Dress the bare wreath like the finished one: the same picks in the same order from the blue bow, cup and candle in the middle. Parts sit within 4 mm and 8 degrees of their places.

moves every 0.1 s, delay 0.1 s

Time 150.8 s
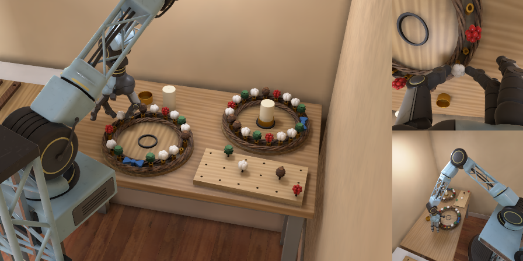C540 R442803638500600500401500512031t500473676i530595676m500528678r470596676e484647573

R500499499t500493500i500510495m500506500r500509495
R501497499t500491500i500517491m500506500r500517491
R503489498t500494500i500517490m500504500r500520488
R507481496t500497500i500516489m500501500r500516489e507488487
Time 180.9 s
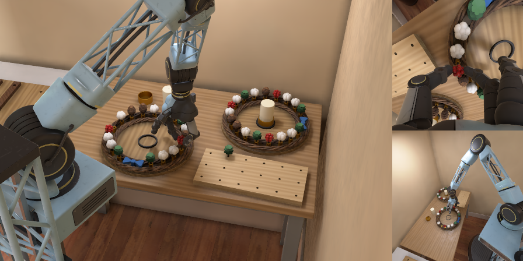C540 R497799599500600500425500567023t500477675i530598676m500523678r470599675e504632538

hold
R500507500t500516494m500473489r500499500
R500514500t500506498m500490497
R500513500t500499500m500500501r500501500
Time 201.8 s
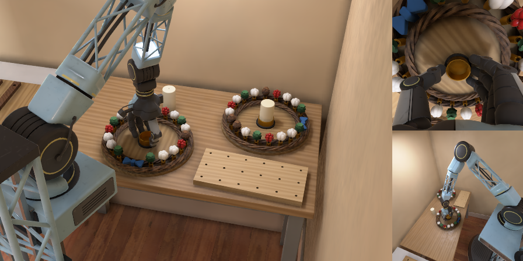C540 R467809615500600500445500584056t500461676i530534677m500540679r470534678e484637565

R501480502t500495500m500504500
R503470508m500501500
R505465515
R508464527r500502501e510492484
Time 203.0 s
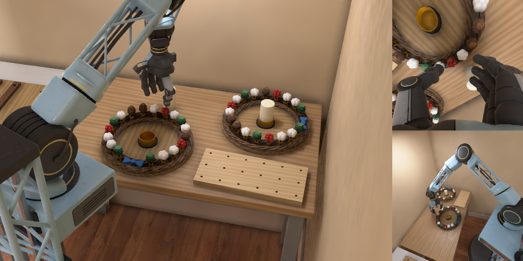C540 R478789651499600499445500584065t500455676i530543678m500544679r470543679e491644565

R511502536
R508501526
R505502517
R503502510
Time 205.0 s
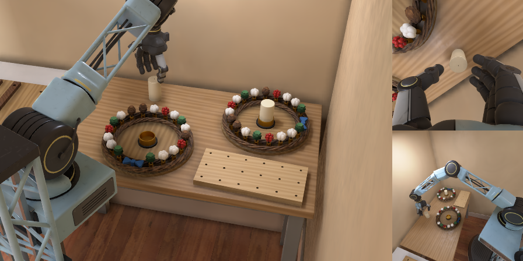C540 R469790686500600500445500584065t500455676i530542678m500544679r470543679e479665585

hold
R500500500
hold
hold
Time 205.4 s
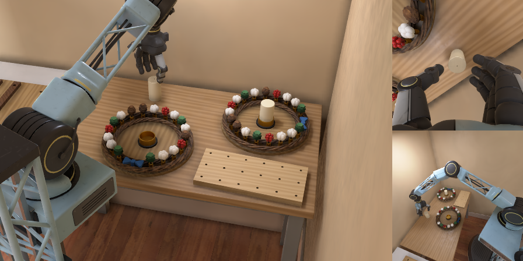C540 R469790686500600500445500584065t500455676i530542678m500544679r470543679e479665585

hold
R500510499
R501520498
R501528498
R500526500
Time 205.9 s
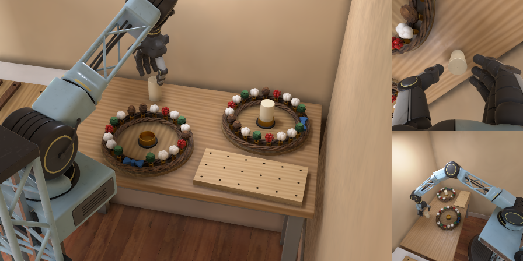C540 R469794685500600500445500584065t500455676i530542678m500544679r470543679e479667586

R499519500
R499511500
R500504500
hold
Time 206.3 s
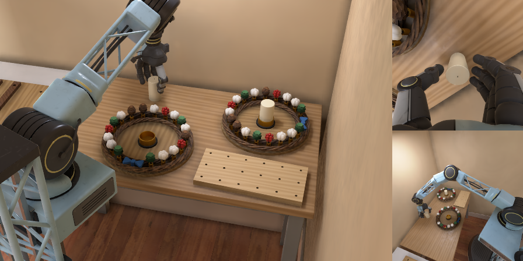C540 R469802686500600500445500584065t500455676i530542678m500544679r470543679e478672588

hold
Rt500502500i500498500m500498500r500498500
R501501499t500505500i500494500m500494500r500494500
Rt500509500i500491500m500491500r500491500
Rt500511500i500489500m500489500r500489500
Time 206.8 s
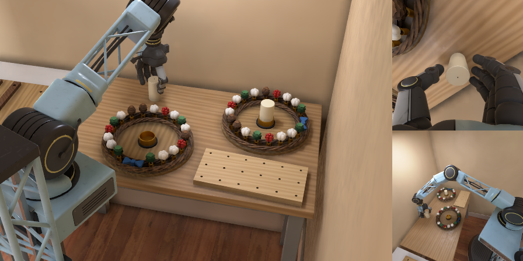C540 R469802686500600500445500584062t500457676i530541678m500542679r470541679e479672588

Rt500505500i500494500m500494500r500494500
Rt500505500i500495500m500498500r500495500
Rt500503499i500499499m500497499r500499499
Rt500508498i500497499m500495499r500496499
Rt500513496i500495498m500491497r500495498
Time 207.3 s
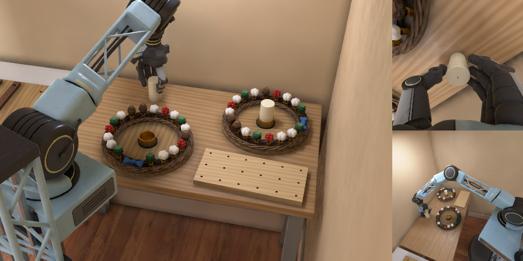C540 R469803685500600500445500584047t500464676i530531678m500535679r470531678e479672588

Rt500511497m500492498
R500499500t500511497i500495499m500489497r500496499
R500497500t500508499i500498500
R500491500
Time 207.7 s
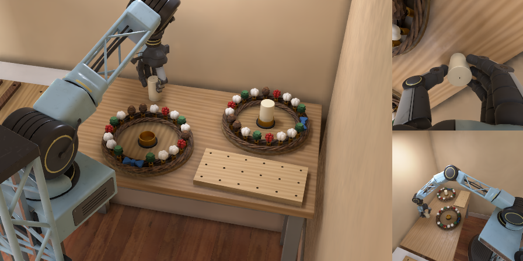C540 R469803685500600500445500584045t500468675i530526677m500536679r470527677e479672588

R500483499t500506499m500490498
R500471496t500505499i500501501r500501501e504481491
R499462491t500504499m500491499e505472487
R499457481t500503500i500502501m500492499r500502501e507462480
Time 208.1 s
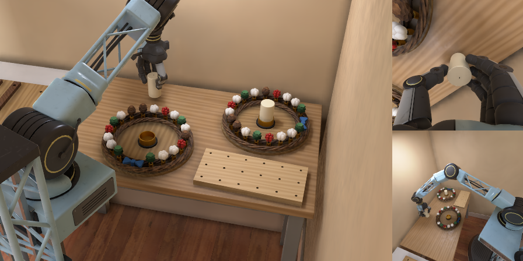C540 R469797685500600500445500584045t500468676i530526677m500536679r470526677e479668586

R499458469t500502499r500502500
R499468457t500501499i500502500m500493498
R499480450t500501499r500502500
R498491445
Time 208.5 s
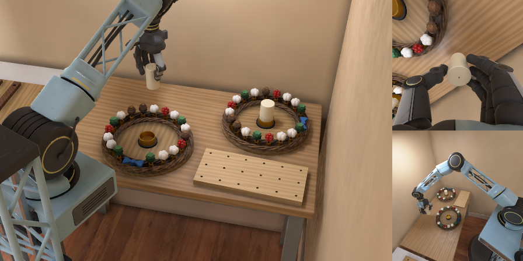C540 R469781674500600501445499584046t500466676i530527678m500536679r470528677e482650576

R498496444t500505499m500493499r500499500
R499499443t500509498i500498499m500492498r500498499e508471470
R498500443t500510497i500497499m500491498r500497499e507473471
R498500443t500510498e504474472
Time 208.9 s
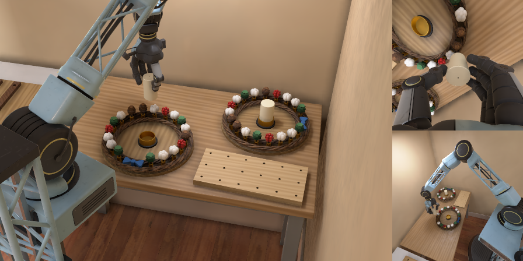C540 R468778651500600501445499584046t500466676i530528677m500535678r470528677e485635563

R498500443t500508498r500499500e500474473
R498504444e499478476
R498509447t500506499i500500501m500491499e499483480
R498514458t500505499e500491489
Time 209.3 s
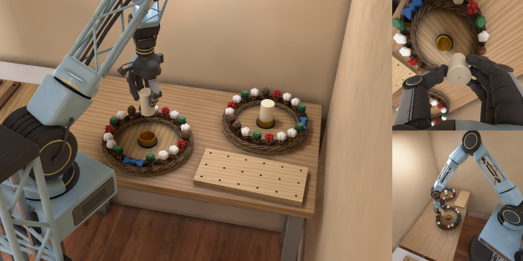C540 R467779628500600501445499584045t500467675i530526677m500536678r470526677e485624552

R499518470i500501500r500501500
R499518484t500504499i500501500m500492498r500501501
R500516493t500503499
R500510498i500502500
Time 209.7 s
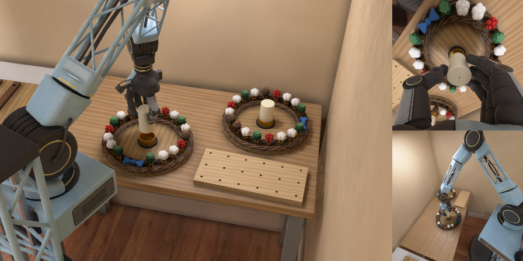C540 R467786615500600500446500584045t500467675i530526677m500536679r470527677e485622550

R500506500r500501500
Ri500501500m500492498
Rt500505499
Rt500506499i500499500m500491498r500499500
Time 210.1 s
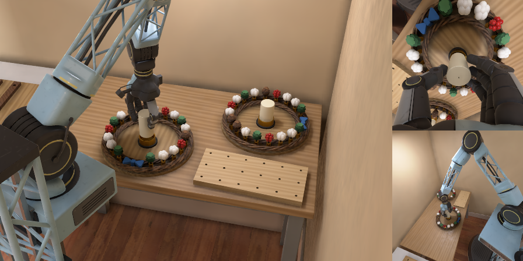C540 R467789615500600500445500584046t500466676i530528677m500535679r470528677e485624552

Rt500507499
R500500500i500498500
R500502500
R500505501
R499506501t500505499i500501500m500492499
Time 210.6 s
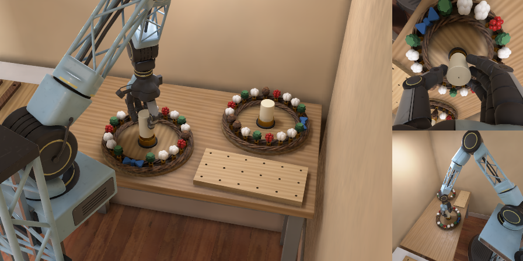C540 R467790615500600500445500584045t500467676i530526677m500535679r470527677e485625553

R499505501t500504499m500493499r500501500
R500504500
R501504500t500503499
R500504500i500501500
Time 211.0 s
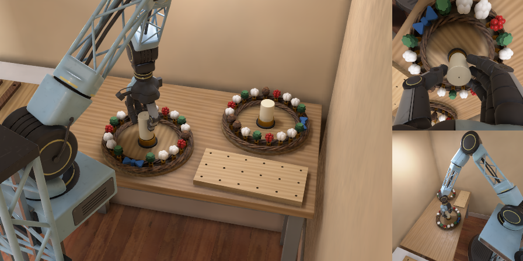C540 R466792615500600500445500584046t500467676i530527677m500535679r470527677e485626554

R500503500
Rt500504499m500492498
Rt500505499
Rt500506499i500499500m500492498r500499500
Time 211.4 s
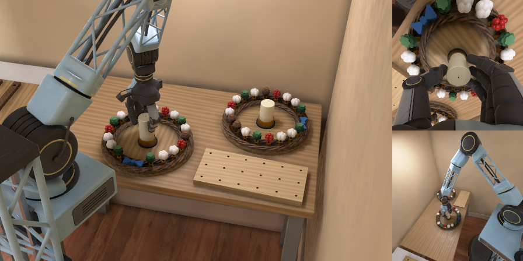C540 R467794615500600500445500584046t500466676i530528677m500535679r470528677e485627555

hold
R500500500m500492498
R500505500
R499510500
R499511500t500504499m500493498r500501500
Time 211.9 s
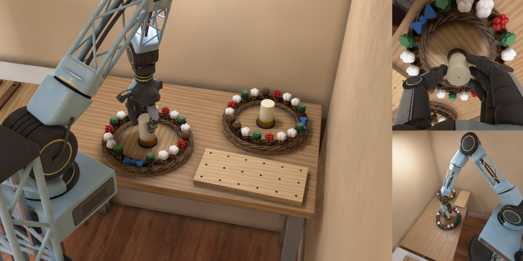C540 R467795615500600500445500584045t500466676i530527677m500535679r470527677e485627556

R500507499i500501500
R501503499
R500502500
Rm500492498
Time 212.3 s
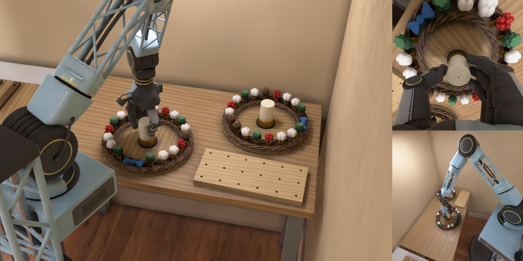C540 R467798615500600500445500584046t500466676i530528677m500535678r470528677e485629558

Rt500505499i500499500
Rr500499500
R500499500t500506499
Rt500504499m500494499
R500500500t500501500m500498500r500501500
Rt500499500i500501500m500501500
Ri500502500r500502500
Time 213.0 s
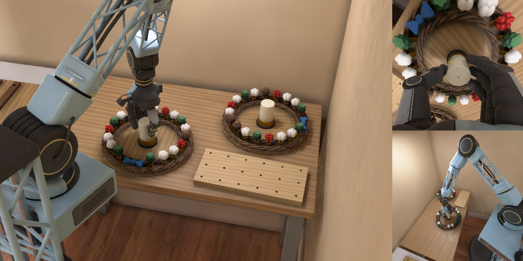C540 R466798615500600500445500584046t500466676i530527677m500535679r470527677e485630558

Rt500499500m500501500r500502500
Rt500499500i500502500m500501500r500502500
R500497500t500497500i500504500m500503500r500504500
R500490500t500492499i500509500m500506499r500509500
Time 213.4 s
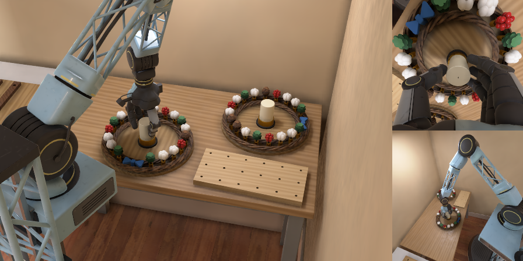C540 R466798615500600500445500584049t500464676i530529677m500537679r470529678e485630558

R500481500t500490500i500513501m500509500r500512501
R500472499t500489500i500514501m500511500r500514501e501484482
R500466499t500489500i500514500m500511500r500514500e501481477
R501459500t500488500i500513500m500512500r500513500e499478473
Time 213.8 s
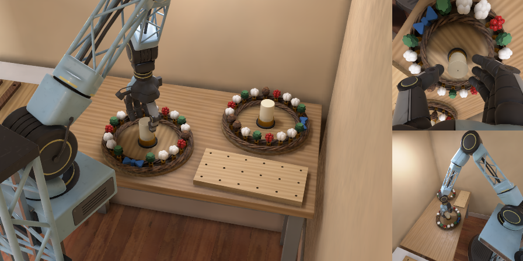C540 R466789615500600500445500584068t500455676i530542678m500546679r470542678e484625554

R500455499t500487500i500513500m500512500r500513500e497476471
R499454496t500487500i500512500m500512500r500512500e495474470
R497457491i500509500r500509500e492475470
R493470478m500503500e489476472
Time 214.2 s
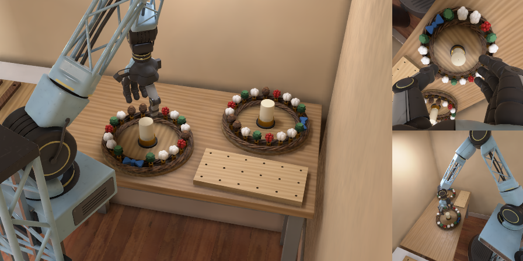C540 R466771614500600501445500584096t500441676i530557678m500560679r470557678e483615542

R488484467e487479475
R488495467m500498500e489484482
R492499477e493490489
R496500489e498496495
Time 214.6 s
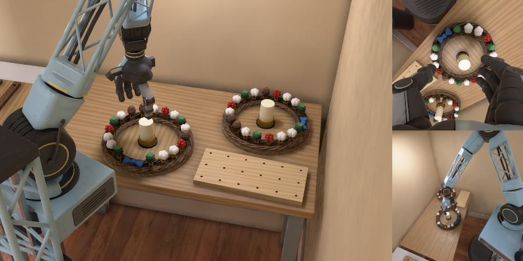C540 R462765602500600501445499584100t500438676i530560678m500561679r470560678e478606532

hold
hold
hold
hold
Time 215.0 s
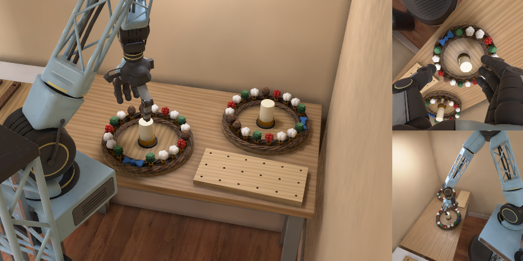C540 R461765601500600500445500584100t500437676i530560678m500560679r470560678e477605531

hold
hold
hold
hold
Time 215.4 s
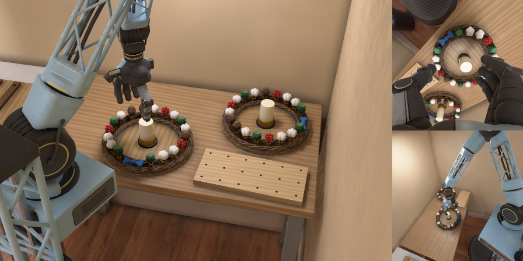C540 R461765601500600500445500584100t500437676i530560678m500560678r470560678e477605531

hold
hold
